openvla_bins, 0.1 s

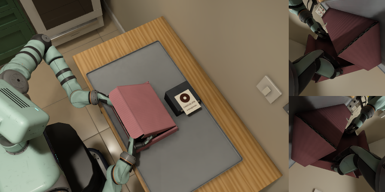R 23 157 1112, 92 -35 16, -38 -90 21, 0, tips 12 32 103, 20 42 105, 3 44 104. L -86 -17 1192, 80 -55 25, -59 -65 48, 0, tips 12 -31 104, 16 -41 104, 4 -43 104. Base. Camera 1192, 1 -41 -91

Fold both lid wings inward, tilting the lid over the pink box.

128 128 128 128 128 128 0 128 128 128 128 128 128 128 128 128 128 128 128 128 128 128 0 128 128 128 128 128 128 128 128 128 128 128 128
